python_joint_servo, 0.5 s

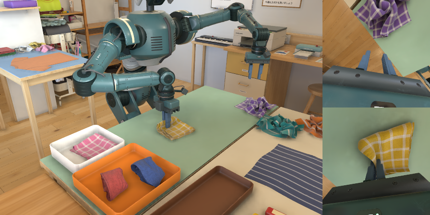R joints 51 61 -67 125 -112 90 -22, 355 -242 18, 3 0 -100, 99 -13 3, 4. L joints 114 54 -123 100 103 -75 -11, 468 295 119, -1 0 -100, -77 -63 1, 35. Torso joints 292. Base. Camera 1028 -982 565, -62 66 -42, 73 69 -1
right.servo_j([0.894, 1.070, -1.167, 2.184, -1.962, 1.568, -0.392])
right.gripper.move(0.004)
left.servo_j([1.998, 0.936, -2.148, 1.737, 1.794, -1.315, -0.186])
left.gripper.move(0.035)
torso.move(0.292)
base.move(0.000, 0.000, 0.000)

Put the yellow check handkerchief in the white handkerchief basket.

right.servo_j([0.933, 1.073, -1.137, 2.194, -1.910, 1.612, -0.391])
right.gripper.move(0.000)
